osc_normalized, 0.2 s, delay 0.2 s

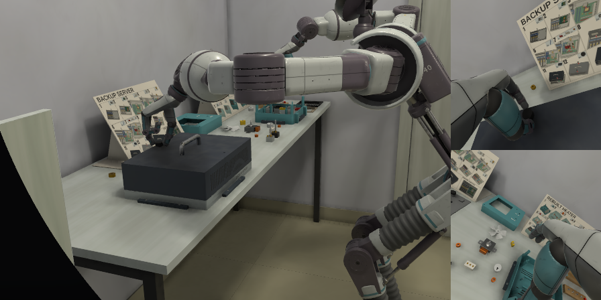R 581 -464 1014, 0 0 -100, 100 0 0, 119, tips 21 -28 143, 30 144 145, 6 145 145. L 763 354 918, 3 2 -100, -96 -27 -4, 13, tips 22 -35 153, 24 -81 154, 9 -55 87. Base. Camera -32 1628 1325, 38 -88 -29, -92 -39 -4

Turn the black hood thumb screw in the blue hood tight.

[0.000, 0.000, 0.000, 0.000, 0.000, 0.000, -1.00, 0.000, 0.000, 0.000, 0.000, 0.000, 0.000, 0.000, 0.000, 0.000, 0.000, 0.000, 0.000, 0.000, 0.000, 0.000, 1.00, -0.015, -0.003, -0.001, 0.012, 0.004, -0.001, 0.000, 0.000, 0.000, 0.000, 0.000, 0.000]
